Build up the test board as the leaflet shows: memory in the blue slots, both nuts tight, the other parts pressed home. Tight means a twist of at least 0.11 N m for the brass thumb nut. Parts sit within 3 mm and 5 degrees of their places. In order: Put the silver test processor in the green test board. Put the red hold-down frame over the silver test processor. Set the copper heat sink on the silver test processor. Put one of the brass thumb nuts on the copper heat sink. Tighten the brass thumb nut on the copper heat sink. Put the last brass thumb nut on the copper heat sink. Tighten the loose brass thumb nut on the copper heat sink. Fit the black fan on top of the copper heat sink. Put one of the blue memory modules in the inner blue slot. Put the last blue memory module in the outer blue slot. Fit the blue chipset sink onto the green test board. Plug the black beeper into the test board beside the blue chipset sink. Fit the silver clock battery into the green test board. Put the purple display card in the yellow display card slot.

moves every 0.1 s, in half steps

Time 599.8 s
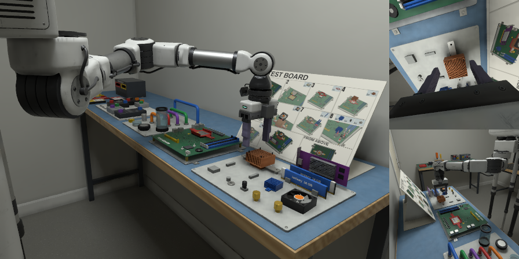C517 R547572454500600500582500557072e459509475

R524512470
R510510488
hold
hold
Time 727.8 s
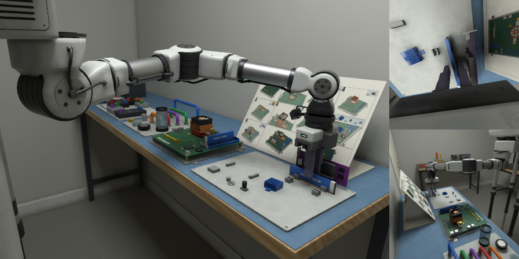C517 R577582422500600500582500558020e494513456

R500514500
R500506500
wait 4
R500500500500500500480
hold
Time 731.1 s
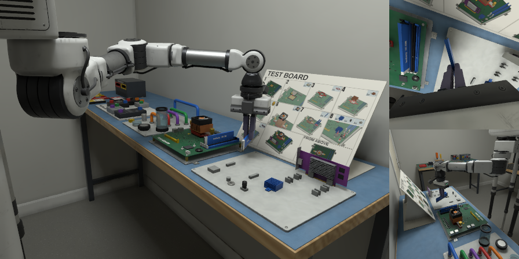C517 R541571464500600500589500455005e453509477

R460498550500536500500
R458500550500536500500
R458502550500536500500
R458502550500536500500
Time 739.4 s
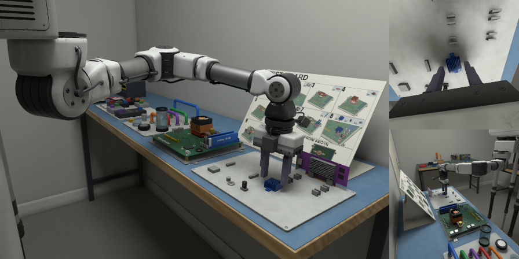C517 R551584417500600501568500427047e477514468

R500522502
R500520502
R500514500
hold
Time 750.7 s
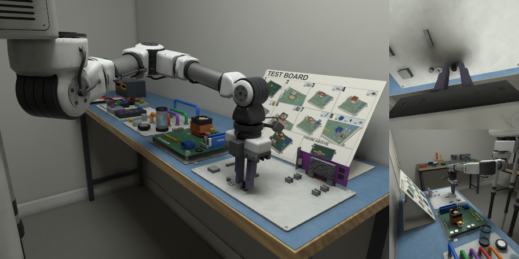C517 R532585414500600501557500418025e466512473

hold
hold
hold
hold
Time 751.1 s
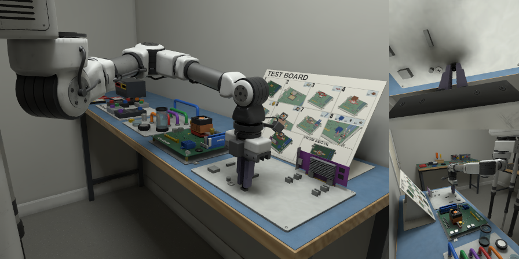C517 R532585414500600501557500418011e466512473

hold
hold
R498486502
R494472510
R476468532
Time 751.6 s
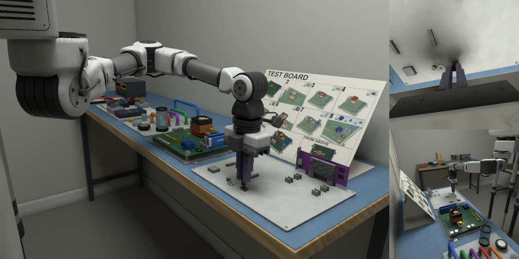C517 R531581415500600501557500418011e464511473

R458472554
R448478571
R441482578
R438484581
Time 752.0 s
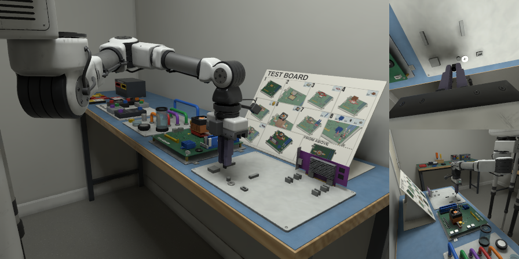C517 R519577431501600500557500418011e446508478

R438488583e393502509
R440490582
R440494582
R438496583
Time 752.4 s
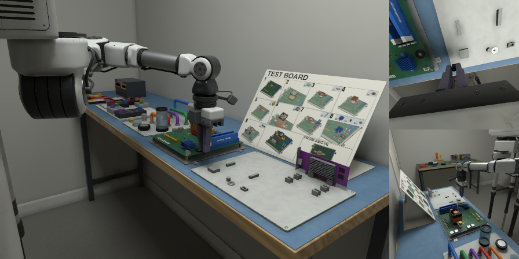C517 R505575449500600500557500418011e423508478

R440498581
R449504568
R460508554
R477510534
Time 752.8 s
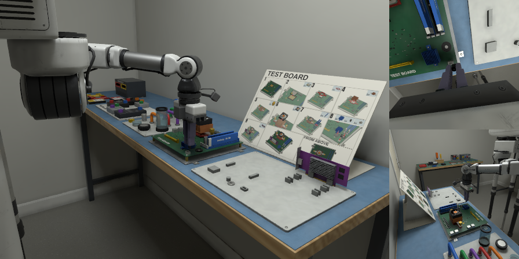C517 R495575462500600501557500418011e407509475

R489510515
hold
R500502500
hold
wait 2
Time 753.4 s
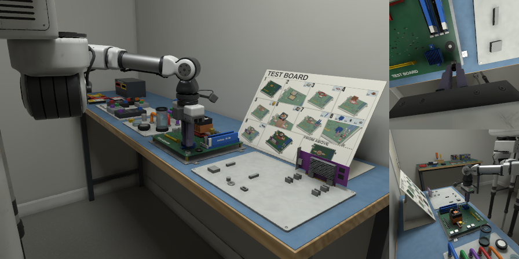C517 R494577463500600501557501418011e406510475

R500504500
R500508500
R500510500
R500508500
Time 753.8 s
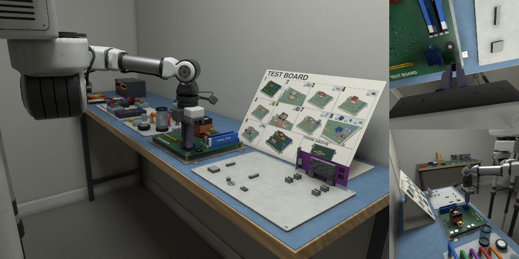C517 R494578463500600501557501418011e406511475

R500508500
R500510500
R500514500
R500516500
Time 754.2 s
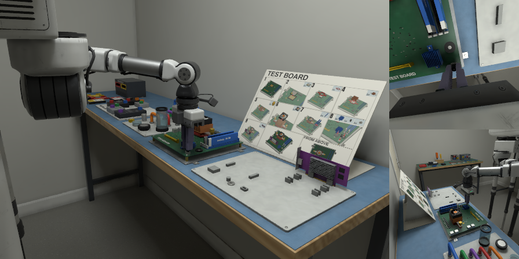C517 R494580463500600501557501418011e406512475

R500522500
R500528500
hold
R500528500
hold
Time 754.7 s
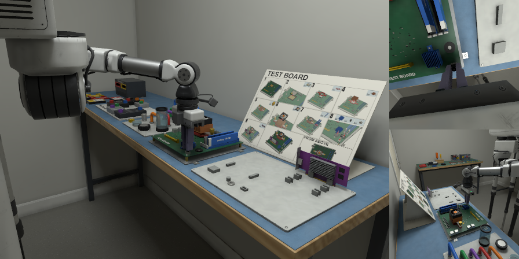C517 R494580463500600501557501418011e406512475

R500526500
R500518500
R500510500
R500504500
R500498500
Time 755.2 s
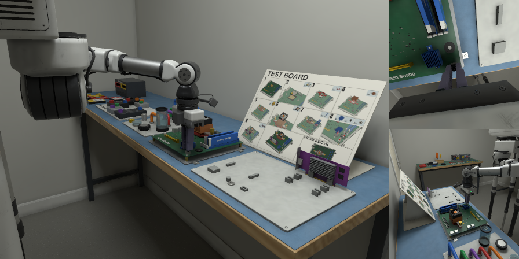C517 R494580463500600501557501418011e406512475

R500496500
hold
hold
R500500500
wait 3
R500500500500500500521
hold
hold
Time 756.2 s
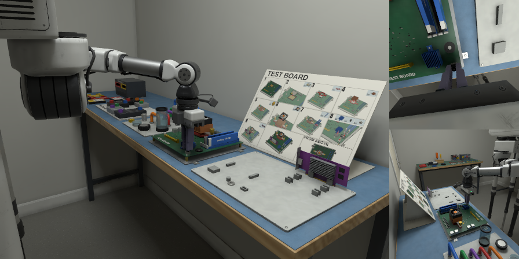C517 R494580463500600501557501418011e406512475

hold
hold
hold
hold
hold
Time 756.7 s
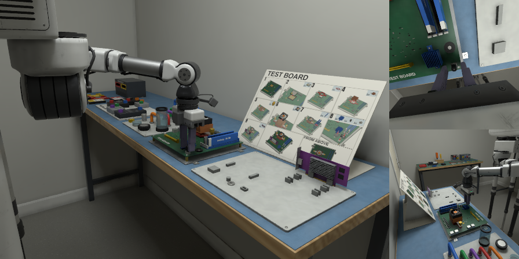C517 R494580463500600501557501418032e406512475

R500486498
R503474495500496500500
R509476486500486500500
R519484475500476500500
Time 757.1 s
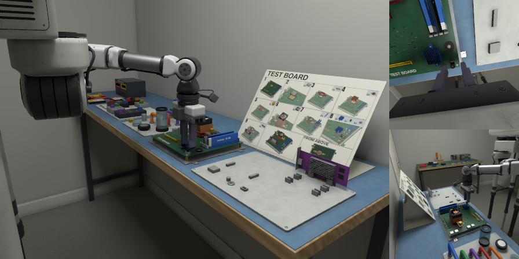C517 R495576462500600501561501421032e407509475

R525492466500470500500
R528494461500466500500
R528496459500464500500
R528498459500464500500
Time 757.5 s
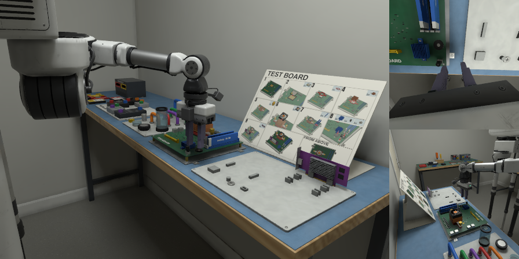C517 R500574455500600501576501435032e415507477

R528500459500464500500
R528500461500462500500
R528502461500462500500
R528502459500464500500
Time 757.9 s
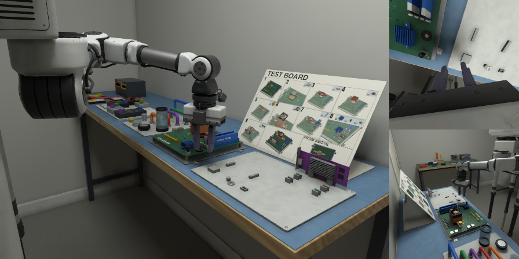C517 R507574445500600501593501462032e425505478

R528502459500464498500
R530504461498464498500
R530504461498464500500
R528506459500464500500
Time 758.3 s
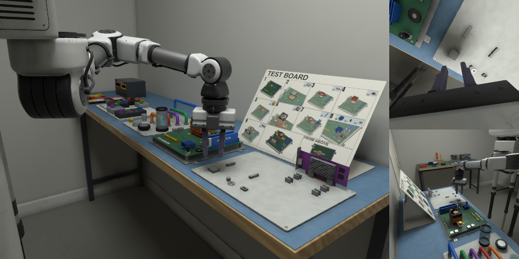C517 R514575436500600501599500488032e435503478

R528506459500464500500
R528508461500464498500
R528510461500462498500
R528514461500464500500
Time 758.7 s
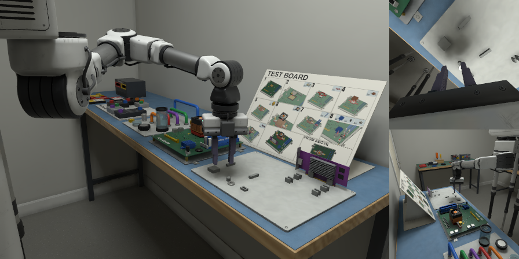C517 R520577428500600501599499516032e446502476

R523516466500470500500
R519516473500476500500
R511514483500486500500
R507512492500494500500
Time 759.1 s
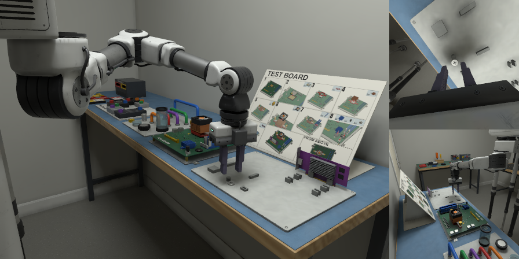C517 R524580422500600501594500533032e455503475

R502508498
hold
hold
hold
hold
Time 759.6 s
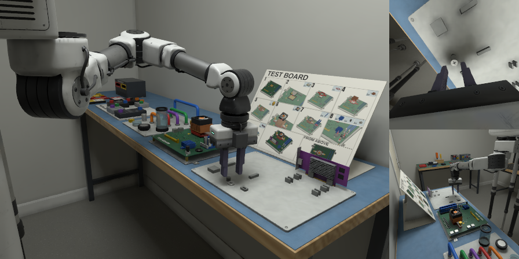C517 R525581422500600501594500534032e455504475

R500510500
R500522500
R500528500
R500526500
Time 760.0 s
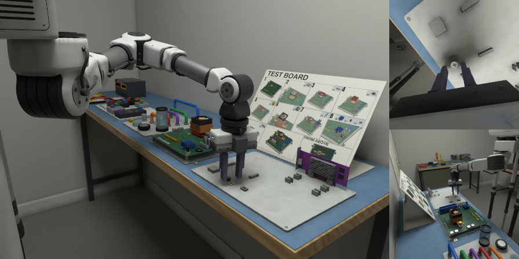C517 R525585422500600501594500534032e456505475

R502520500
R500514500
R500508500
hold
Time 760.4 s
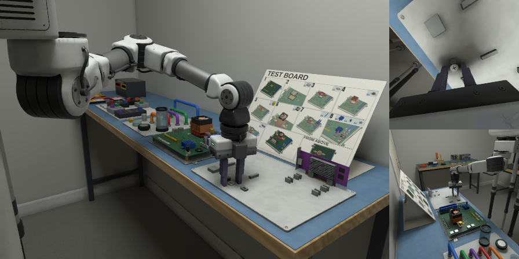C517 R525588422500600501594500534032e456507475

hold
hold
hold
R500502500500500500468
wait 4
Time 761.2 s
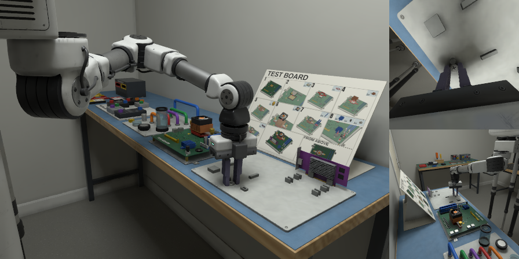C517 R525588422500600501594500534018e456507475

hold
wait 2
R499482504
R495466513500498500500
R483460543500494500500
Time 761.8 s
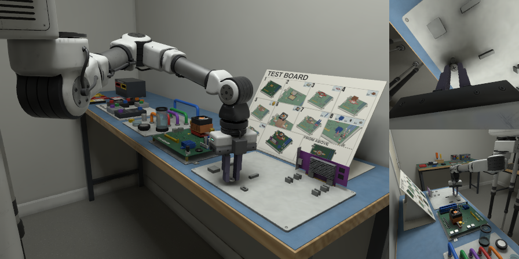C517 R524585423500600501594499534018e455505475

R468464570500488500500
R460472588500486500500
R459480595500484500500
R459488597500484500500
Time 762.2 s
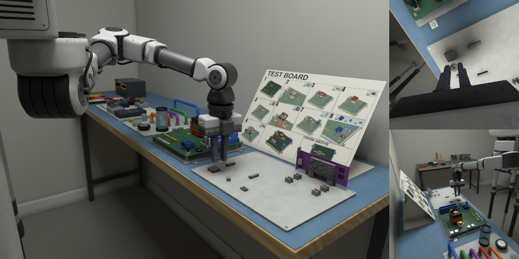C517 R516578440500600501590499543018e436502477

R458492599500484500500
R458496599500484500500
R459502595500486500500
R466510579500488502500
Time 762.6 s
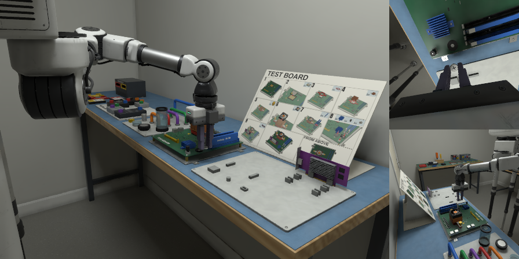C517 R507578461500600500585500553018e420502476

R474514561500490502500
R487516534502494500500
R496514511
R500508500
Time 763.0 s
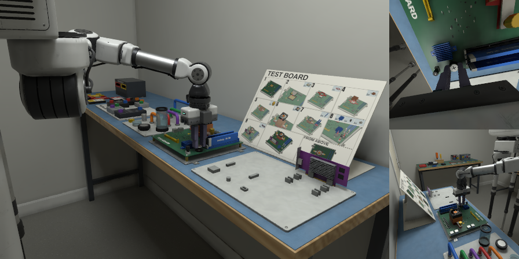C517 R503581470500600501582499557018e415504476

hold
hold
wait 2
R500504500
R500508500
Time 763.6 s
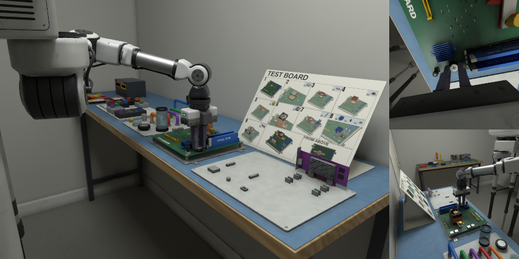C517 R503581469500600501582499557018e416504476

R500510500
R500510500
hold
R500502500
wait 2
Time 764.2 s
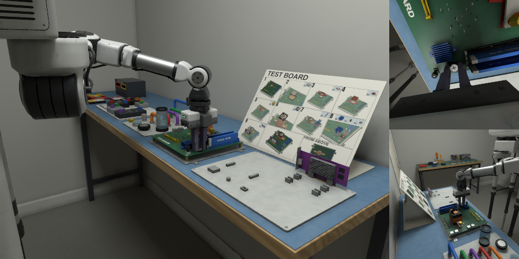C517 R503583469500600501582499557018e416505476

R500502500498500500510
R500502500498500500509
R500502500500500500500
hold
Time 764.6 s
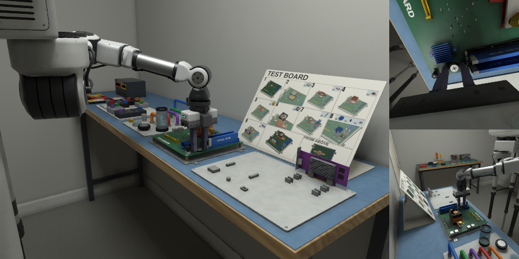C517 R503583469500600500582500557028e416505476

R500498500
R500490500
R500486500e498498498
Re498504500
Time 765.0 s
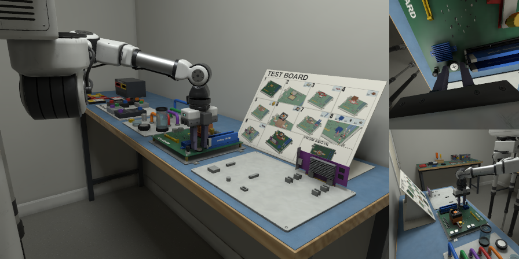C517 R503581469500600500582500557027e416504476

hold
hold
hold
R502500500500500500473
hold
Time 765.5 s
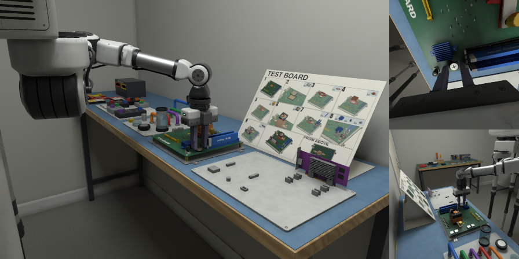C517 R504581469500600500582500557026e416505476

R500500500
hold
hold
hold
R500502500
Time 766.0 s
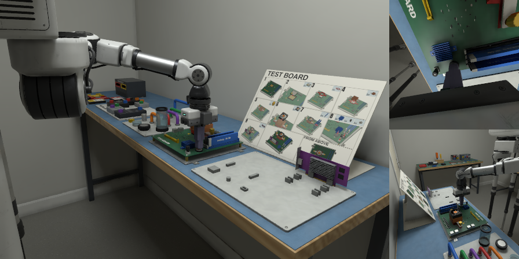C517 R503581469500600500582500557000e416505476

R500504500
R500508500
R500512500
R500514500
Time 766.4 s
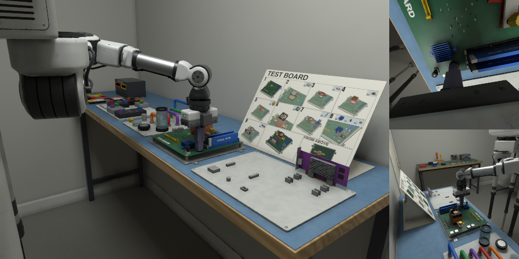C517 R503582469500600500582500557000e416506477

R500518500
R500520500
hold
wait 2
R500514498
